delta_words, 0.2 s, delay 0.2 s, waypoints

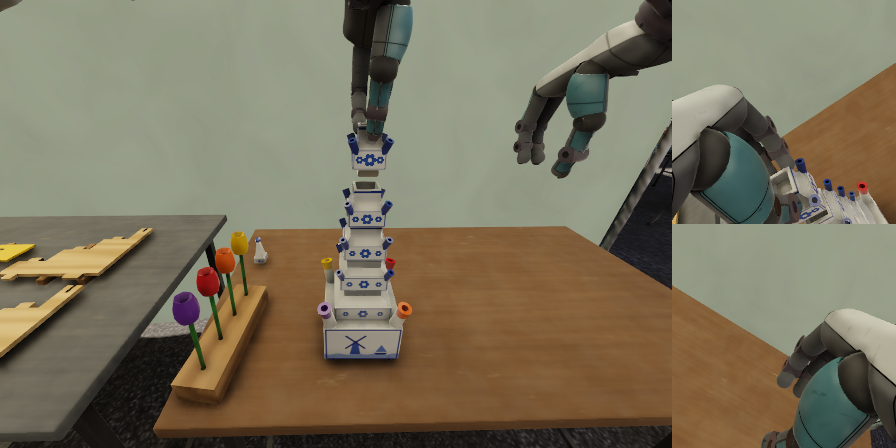R 324 100 406, 0 100 1, 0 -1 100, 49, tips 21 23 153, 29 93 154, 6 93 154. L 48 43 365, -1 100 1, 0 1 -100, 24, tips 22 -37 153, 31 -81 154, 6 -82 154. Head 10 28. Camera 1244, 0 47 88, 100 0 0

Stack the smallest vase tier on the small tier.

R right 0 close 1t500500500i500501501m500500500 L down 4 tipaway 0 close 14t502478493i499515495m500509497 E500505
